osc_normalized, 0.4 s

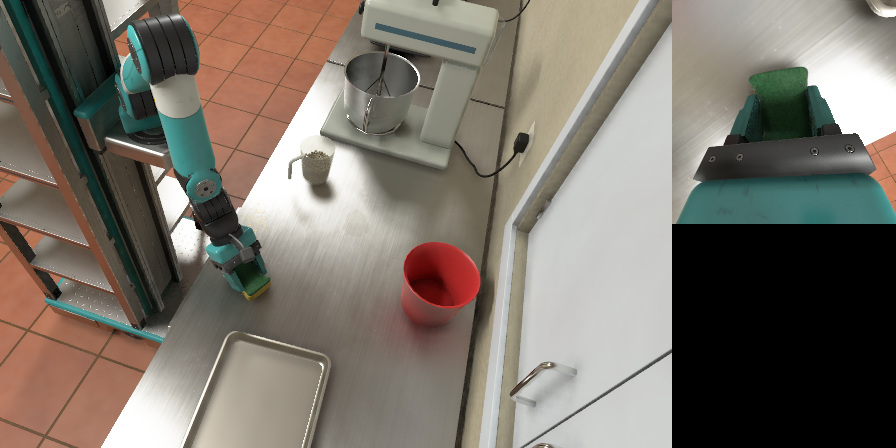R 569 -346 26, 50 -24 -83, -44 -90 0, 53. Camera 840 -851 942, -12 61 -78, 95 30 9

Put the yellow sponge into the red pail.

[0.106, -0.048, 0.000, 0.002, -0.005, 0.015, -0.08]
